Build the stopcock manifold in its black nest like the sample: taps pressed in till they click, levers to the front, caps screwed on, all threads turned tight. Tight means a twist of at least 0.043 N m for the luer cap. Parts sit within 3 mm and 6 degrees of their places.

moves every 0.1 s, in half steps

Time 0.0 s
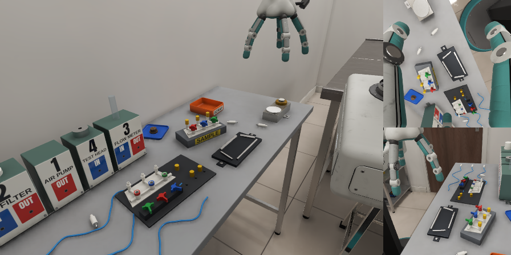C529 R556537434500600500449500414158t500410647i585472647m553573647r447573647l415472647e588425351

hold
Ri502499499l498499499
Ri510497495l490497495
Ri519494490l481494490
Ri518494489l482494489
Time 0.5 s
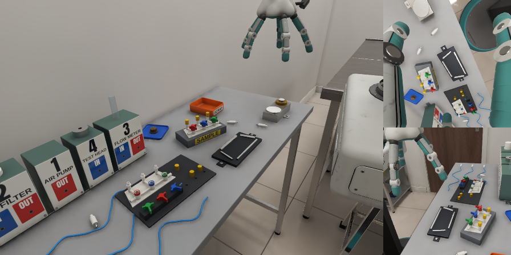C529 R556537434500600500449500414158t500410647i600467640m553573647r447573647l400467640e588425351

Ri517495487l483495487
hold
Ri509497492l491497492
R502500499
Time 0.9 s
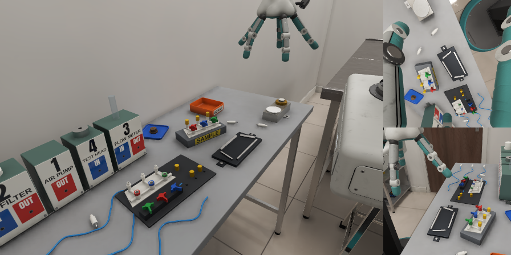C529 R556537434500600500449500414158t500410647i610464632m553573647r447573647l390464632e588425351

Ri504498496l496498496
R497500497500506500500t500504500m498497500r502497500
R486502490500514500500t500507500m496494500r504494500
R473506481500524500500t500510500m494492500r506492500
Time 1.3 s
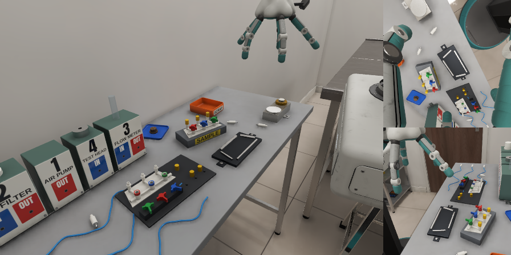C529 R554538432500600500443500418152t500416647i612463629m549568647r451568647l388463629e588425350

R461512470500534500500t500510500m494492500r506492500
R447518460500538500500t500508500m494492500r506492500
R434522452500540500500t500506500m494492500r506492500
R424528445501540502500t500505500m494491500r506491500
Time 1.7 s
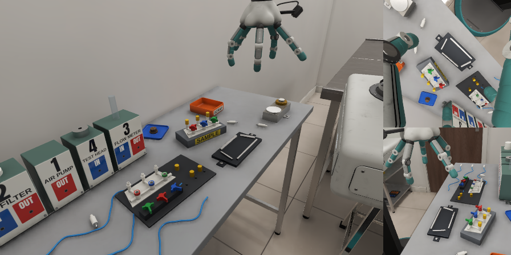C529 R541542423501600500422501438128t500427647i612463629m542558647r458558647l388463629e587425350

R418534440501540502500t500506500m494491500r506491500
R417538438499540503500t500507500m494491500r506491500
R417540438499540503500t500508500m493491500r507491500
R415542439498540501500t500508500m493491500r507491500
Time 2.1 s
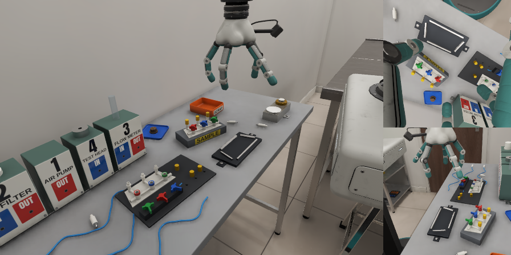C529 R523551409501600500407501464104t500436647i612463629m534547647r466547647l388463629e581426352

R415544439498540501500t500508500m493491500r507491500
R418548440499540503500t500508500m493491500r507491500
R418548440501542502500t500508500m493491500r507491500
R420550441501542502500t500508500m493491500r507491500
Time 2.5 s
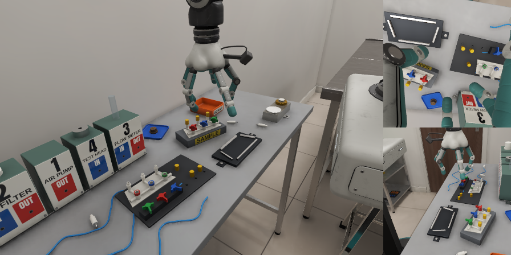C529 R505562396501600501400501495079t500446647i612463629m526536647r474536647l388463629e569428357

R420552441499540503500t500509500m493490500r507490500
R421554443499540503500t500510500m493490500r507490500
R422556445499540503500t500511499m493490499r507490499
R424560445499540503500t500511499m493491499r507491499
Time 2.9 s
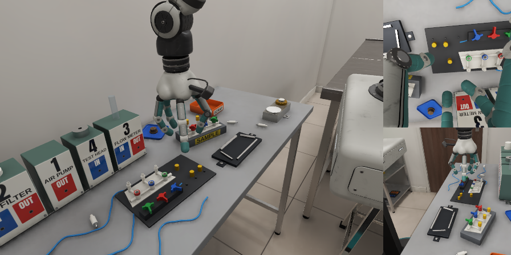C529 R487574383501600500403501525051t500459647i612463629m517524647r483524647l388463629e553435358

R426562444499540503500t500511500m497495500r503495500
R432560450501540502500t500511500m497496500r503496500
R438556457501540502500t500511500m498497500r502497500
R451552465499538503500t500506500m499499500r501499500
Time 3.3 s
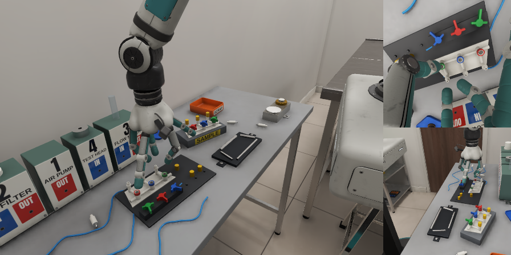C529 R472587372501600500415500553034t500473647i612463629m514519647r486519647l388463629e536445357

R464544474499536503500t500511495i498501502m493490495r507490495l502501502
R478532484499530503500t500501500i501500500m500499500r501499500l499500500
R489522493501520502500t500502501m501501501r499501501
R497512499501510502500t500510496i499501501m495493496r505493496l501501501
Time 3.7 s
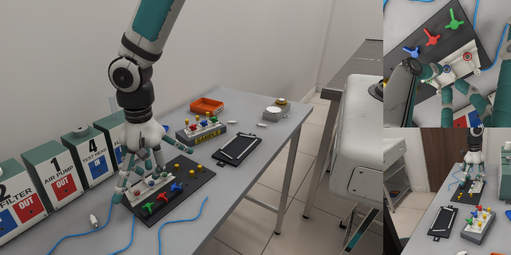C529 R467594369500600500427500568027t500477646i612463630m512517646r488517646l388463630e529451356

Rt500499501i500501500m501502501r499502501l500501500
Rt500501500i501500499m499500500r500500499l499500499
Rt500495503i504498496m504505503r496505503l496499496
Ri504498496l496498496
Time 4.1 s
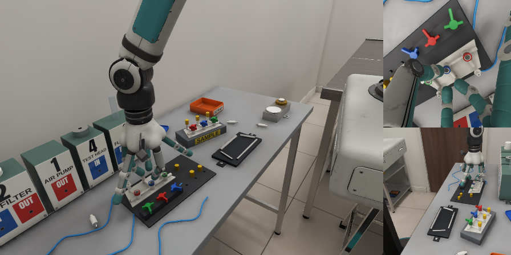C529 R467595369500600500427500569025t500479646i612464630m512516646r488516646l389465631e529451356

Ri502499497
Ri500500499m501501500r499501500
R504496501l500500499
Ri501500500
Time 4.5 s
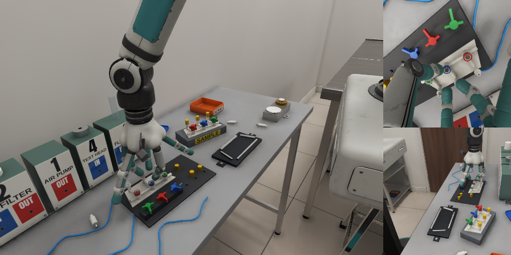C529 R468594369500600500427500569029t500477646i612463629m513518647r487518646l388464630e529451356

Ri500500501l499500499
Ri500500501l496499496
Rl496499496
R503500501l497499497
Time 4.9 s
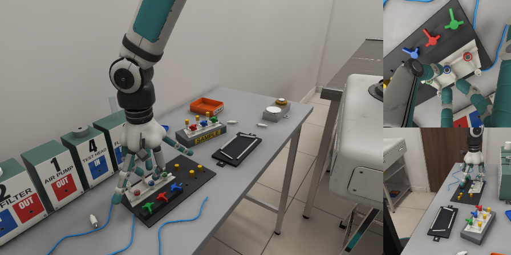C529 R468594369500600500427500569029t500477647i612464630m513518647r487518646l389464631e529451356

R503510501i501500499
R503520501
R503526501
R503526501i502499498
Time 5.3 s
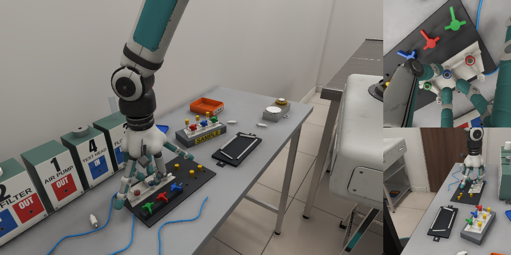C529 R468599369500600500427500569029t500477647i611464631m513518647r487518646l388464630e527453356

R503522501
R504518501
R503514501i500500499
R503508501
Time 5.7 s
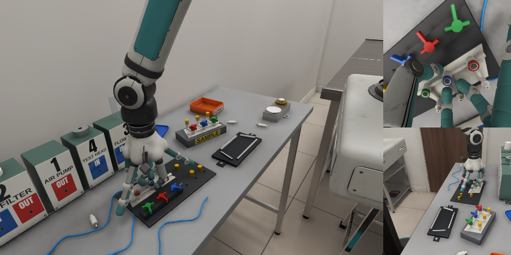C529 R468603369500600500427500569029t500477647i612464630m513518647r487518646l388464630e525456357

Ri501500499
Ri502499498
hold
Ri503499497
Rt500502500m499499500r501499500l499499499
Rt500505500m497496500r503496500
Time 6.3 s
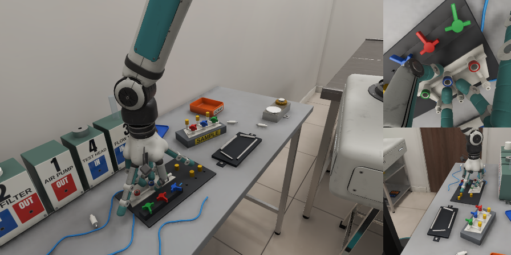C529 R468604369500600500427500569027t500479647i611464631m513517647r487518646l388464630e524457357

hold
Rt500505500m497496500r503496500l499500499
Rt500505500i502500498m497496500r503496500
Rt500505500m497496500r503496500
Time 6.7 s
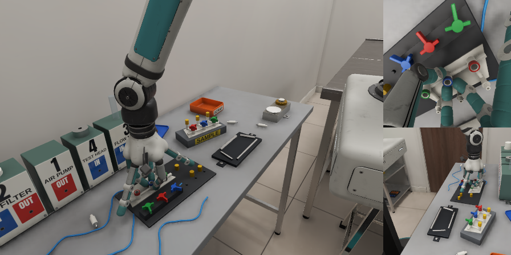C529 R468604369500600500427500569015t500485647i611464631m510513647r491513647l389464630e524456357

Rt500505500m497496500r503496500
Rt500501500m499499500r503496500
Rt500504498i502499498m497496498r502497498
Rt500510493i500499500m494492494r505493494l501500501
Rt500515491i497501503m492489492r507490492l504502504
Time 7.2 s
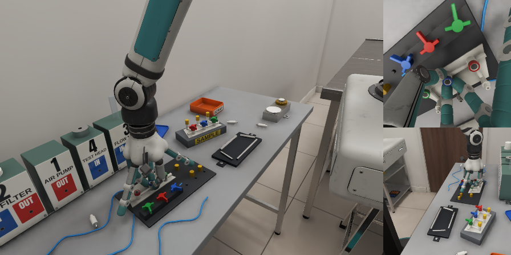C529 R468604369500600500427500569011t500487647i610464632m508511647r492511647l389464631e524456357

Rt500511493i494502505m494491493r506492494l507502506
Ri493502506m494491494l508503506
R503492501t500511494i494502505l507502505
R503484501i495501503l505501503
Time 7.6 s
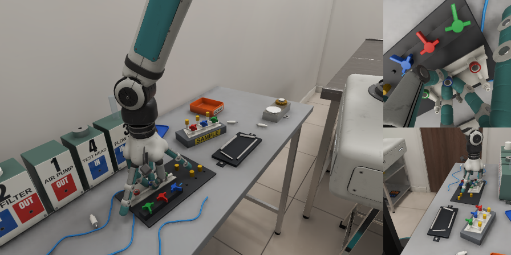C529 R468603369500600500427500569010t500488646i603466638m508511646r492510646l398467638e525456357

R502474499i497501502r505493495l506502504
R504464501i498501501l507502504
R516458510i496502503
R531458519i495502503l504502502
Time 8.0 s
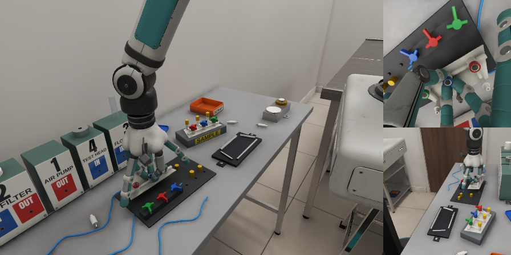C529 R469596370500600500427500569010t500487646i599468640m508511646r492510646l405469642e529452357

R552460532500498500500l504502502
R571466545
R587474554499498498500i498500501l504501502
R595482560499496498500
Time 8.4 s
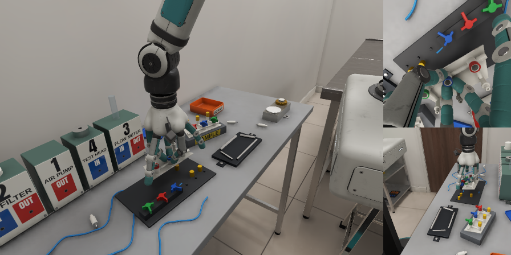C529 R483589379500600500426500568010t500488646i595469643m508511646r492510646l409471644e539443360

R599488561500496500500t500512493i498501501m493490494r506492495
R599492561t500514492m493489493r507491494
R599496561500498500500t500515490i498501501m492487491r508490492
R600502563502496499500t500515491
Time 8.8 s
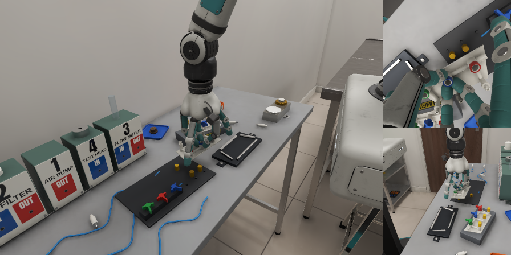C529 R504588392499600499425500566009t500488646i592470644m508511647r493510646l411471645e550438366

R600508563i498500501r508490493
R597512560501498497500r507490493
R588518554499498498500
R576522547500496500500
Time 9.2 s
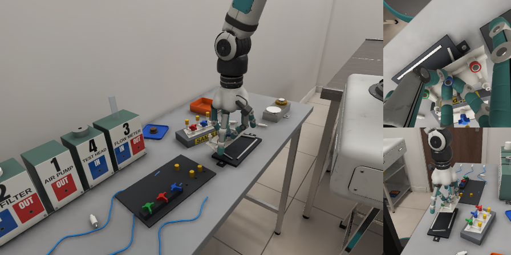C529 R525591405500600499423500564009t500488646i591470645m508511647r493510646l411471645e558437374

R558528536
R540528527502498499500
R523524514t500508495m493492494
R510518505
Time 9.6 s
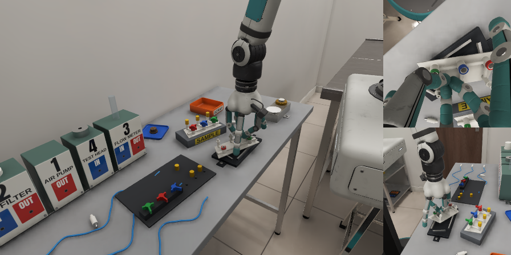C529 R534597411499600500422500563000t500495643i591470645m507505644r495505643l411471645e559440381

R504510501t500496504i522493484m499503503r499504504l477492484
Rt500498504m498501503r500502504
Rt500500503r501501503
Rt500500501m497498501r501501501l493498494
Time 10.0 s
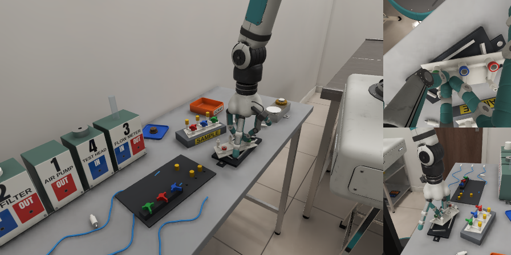C529 R534598412500600500422500563002t500493647i610464631m507508648r493507647l390464631e559441382

R502494499500502500500t500493500m502504499r498504500
R501486497500506500500t500489500m504507499r496507500
R496480495500516500500t500488500m506509499r495509500
R491480492500528500500t500491500m505508500r495508500
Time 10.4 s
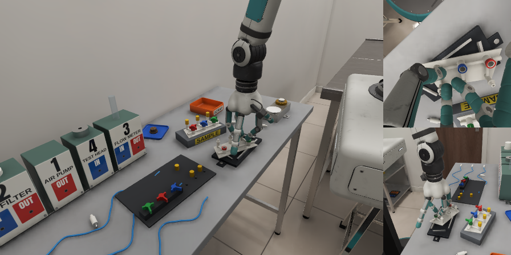C529 R534596411500600500426500567017t500483647i612463629m510513647r490513647l388463629e560439380

R488484487500534500500
R485488486500536500500
R485494486500534500500
R488498487501530502500
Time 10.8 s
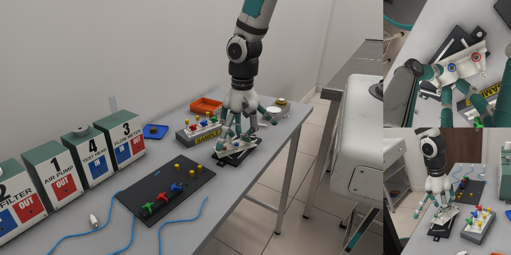C529 R530593408500600500446500584028t500478647i612463629m513518647r487518647l388463629e559438377

R493500490501522502500
R496500493498514501500
R499500496498508501500
hold
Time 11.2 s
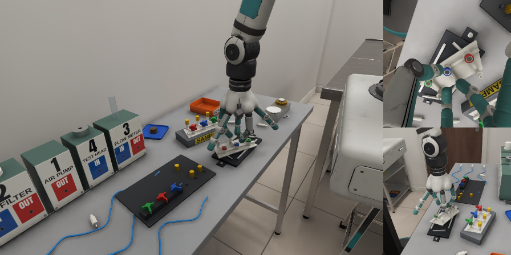C529 R529594407500600500457500590028t500478647i612463629m513518647r487518647l388463629e558438377

hold
R503506501
R503516501
R503520501
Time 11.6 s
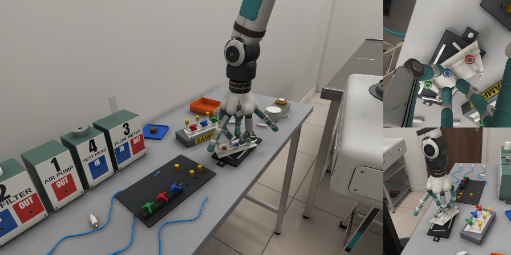C529 R529595407499600500457500590028t500478647i612463629m513518647r487518647l388463629e557439378

R503520501
R502518499
R502514499
R502510499
